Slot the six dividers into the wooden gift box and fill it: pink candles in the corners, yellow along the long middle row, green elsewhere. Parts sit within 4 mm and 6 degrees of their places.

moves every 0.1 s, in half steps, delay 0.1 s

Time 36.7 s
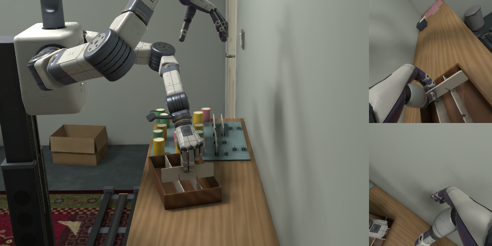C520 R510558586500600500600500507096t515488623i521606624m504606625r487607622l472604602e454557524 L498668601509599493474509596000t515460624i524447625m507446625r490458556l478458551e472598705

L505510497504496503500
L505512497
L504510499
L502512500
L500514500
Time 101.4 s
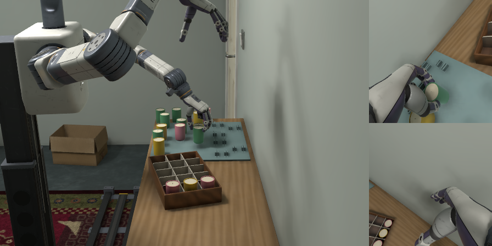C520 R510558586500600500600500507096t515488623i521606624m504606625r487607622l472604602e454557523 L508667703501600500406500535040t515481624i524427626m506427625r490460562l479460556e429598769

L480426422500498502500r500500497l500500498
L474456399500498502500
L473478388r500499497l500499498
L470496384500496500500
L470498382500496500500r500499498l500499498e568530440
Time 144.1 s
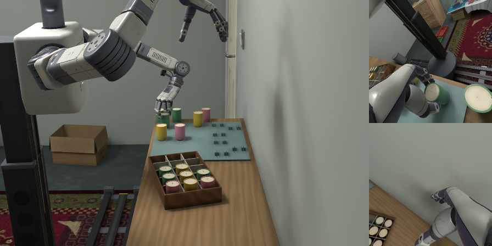C520 R510558586500600500600500507096t515488623i521606624m504606625r487607622l472604602e454557523 L470676762499600500566501575040t515482624i524427625m506427625r490460564l479461558e418592775

L500408478t500487498i499507499m500506498r500500497l501499497
L500400451r500500497
L502414423500502500500l500500498
L504444399m500506499r500500497l500500498
L505468383
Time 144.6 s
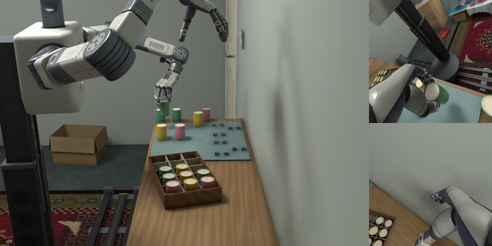C520 R510558586500600500600500507096t515488623i521606624m504606625r487607622l472604602e454557523 L470657752500600500566500575040t515481624i523427625m506427625r490460560l479461555e414585777

L503488377500502500500r500499497l500499498e530500491
L504496375e541500486
L504498375498502500500e550502482
L504498373498502502500r499499499l500499499
L504498377
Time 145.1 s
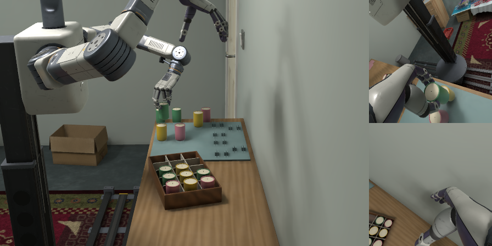C520 R510558586500600500600500507096t515488623i521606624m504606625r487607622l472604602e454557524 L471654723500600500567500574040t515481624i523427625m506427625r490459557l479460552e423586774

L504500375498502500500
L504500377i500507499r500499499l500499499e565510464
L504500375498502500500e572510455
L504498377500502500500e573508451
L504498375e576510441
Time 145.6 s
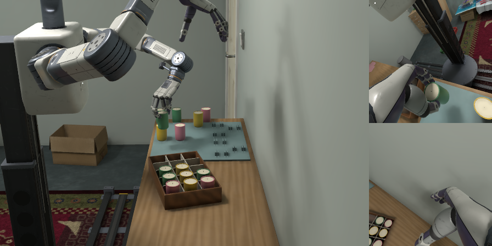C520 R510558586500600500600500507096t515488623i521606624m504606625r487607622l472604602e454557524 L472654694499600500568500573039t515481624i524427625m506427625r490458556l478458551e439589764

L504498375500502500500e575508437
L504500375498502500500e574510429
L504500375e571512422
L504500375498502498500e568512416
L504500377e563512413
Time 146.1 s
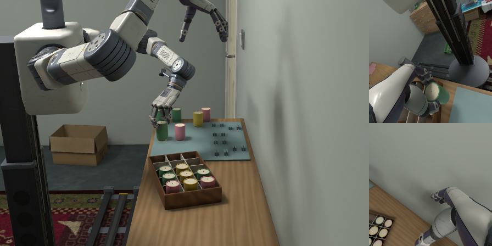C520 R510558586500600500600500507096t515488623i521606624m504606625r487607622l472604602e454557523 L473654665499600500570500572039t515481624i524427625m506427625r490458556l478458551e457591747

L503504381500502500500e557512410
L502510385500502500500e552514405
L503516393e543514408
L501520417498502500500e528518429
L501518443t502488498m500507498r500499500e516514452
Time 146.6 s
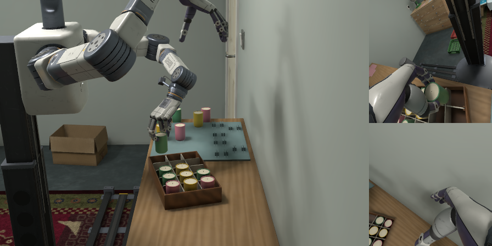C520 R510558586500600500600500507096t515488623i521606624m504606625r487607622l472604602e454557524 L474657638499600501571500571039t514481624i524427625m506427625r490458556l478458551e468594726

L500512474
hold
hold
hold
hold
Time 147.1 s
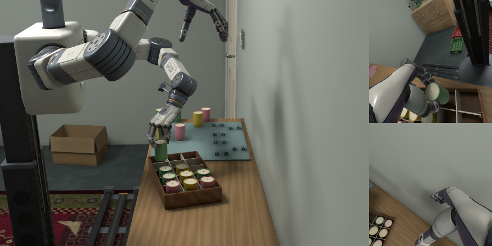C520 R510558586500600500600500507096t515488623i521606624m504606625r487607622l472604602e454557523 L474659633499600500571501570039t515482624i524427625m507427625r490457556l478458551e469596723

L502510502500500498500
L502522502
L503544505500500498500
L502560502
L502572502e493538491
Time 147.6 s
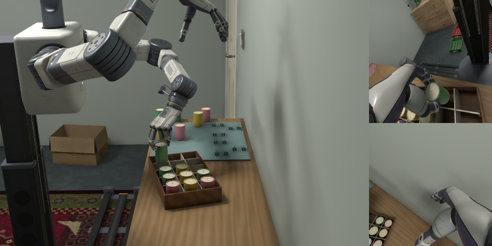C520 R510558586500600500600500507096t515488623i521606624m504606625r487607622l472604602e454557523 L474664633500600500571500570039t515482624i524427625m507428625r490457556l478458551e468600722

L500570500e493534491
L500556500e495524491
L500540500
L500520500500500498500
hold
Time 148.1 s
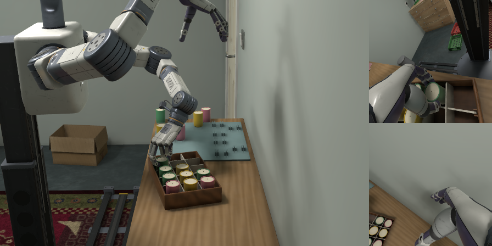C520 R510558586500600500600500507096t515488623i521606624m504606625r487607622l472604602e454557523 L474678633500600500571500570039t515482624i524427625m507428625r490457556l478458551e467605720

hold
hold
Lt500494499i499504499m500503499
Lt501500500i500501500m500501500
L500500500t500502500i500498500m500498500
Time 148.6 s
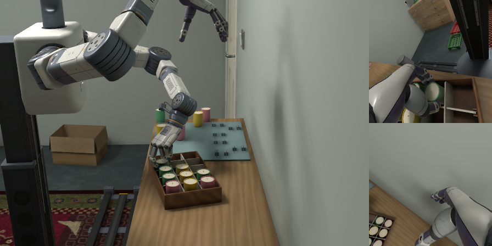C520 R510558586500600500600500507096t515488623i521606624m504606625r487607622l472604602e454557523 L474678633501600500571499570041t515483624i524427625m507427625r490457556l478458551e467605720

L500498500t500504500i500495500m500495500
L500484500t500509500i500488500m500488500r500501502l500501501
L501466506t500509500i500490500r500500504l501503503
L501448529500496500500t500504500i500494500m500494500r500501505l500501504
L505442559500492500500r500501503l500501503
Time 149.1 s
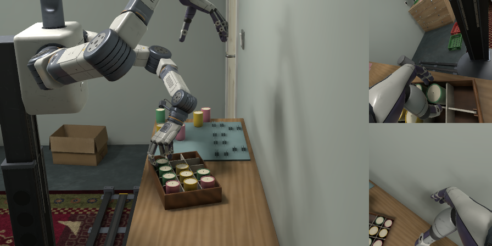C520 R510558586500600500600500507096t515488623i521606624m504606625r487607622l472604602e454557523 L474673635501600500571499571061t515492624i524416625m507416625r490457560l478460554e467603723

L505458594500486500500r500503504l500499504e469466594
L508480615500482500500r500502504l501501504e455474604
L506498627500482502500l501501504e442482606
L508500629500482502500r500500502e435484601
L506500629500482502500r500500502
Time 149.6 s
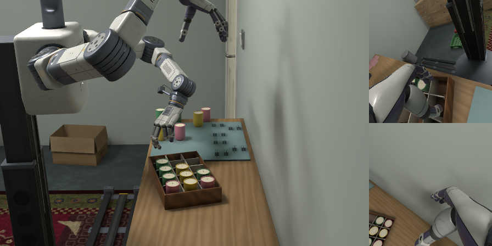C520 R510558586500600500600500507096t515488623i521606624m504606625r487607622l472604602e454557523 L476667660501600500561500579060t515491624i524416625m507416625r490460565l479461559e456597746

L508502627502480500500
L506500627500482500500
L508502629500482500500e424486569
L506500629500482500500e425482561
L508500627502482500500e429478553
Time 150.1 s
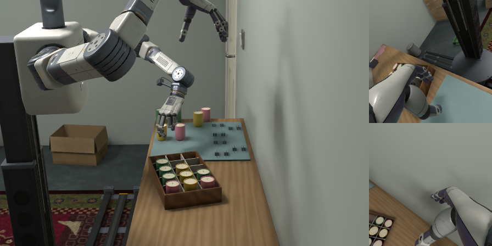C520 R510558586500600500600500507096t515488623i521606624m504606625r487607622l472604602e454557523 L477667690501600499548500588060t515491624i524416625m507416625r490460566l479461559e438594764

L508500627502482500500
L508502627500482502500
L506502627500482502500
L506500627500480500500
L508500627502480500500e450486522
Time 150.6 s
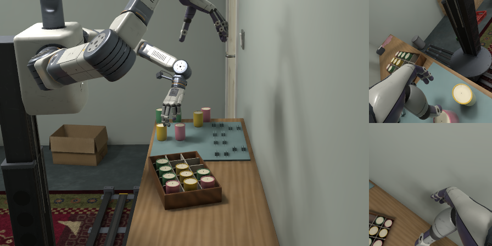C520 R510558586500600500600500507096t515488623i521606624m504606625r487607622l472604602e454557524 L479667720500600499535500594060t515491624i524416625m507416625r490460566l479461559e422591773

L508500627502482500500e463484516
L508502627502482500500
L508500627500482500500
L508500629500482500500
L508500627500482500500
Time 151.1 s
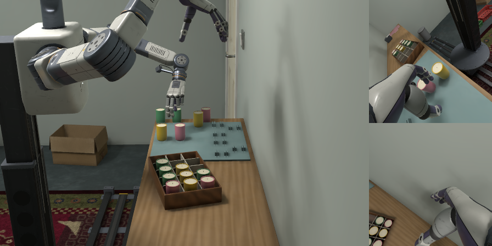C520 R510558586500600500600500507096t515488623i521606624m504606625r487607622l472604602e454557523 L481667750501600499520501598060t515491624i524416625m507416625r490460566l479461559e415589776

L506504627502482500500
L507504623502482500500e513504496
L507510619502482500500e528508490
L509512609502484500500
L506518586502488500500
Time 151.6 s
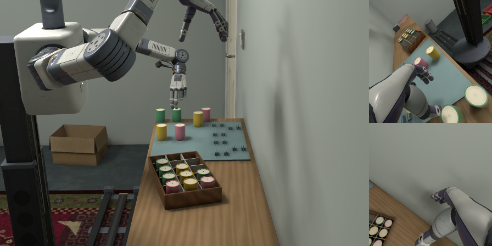C520 R510558586500600500600500507096t515488623i521606624m504606625r487607622l472604602e454557523 L482669778500600499505500600060t515491624i524416625m507416625r490460566l479461559e419591775

L503518557500492500500
L501512531
hold
L500500502502500500500
hold
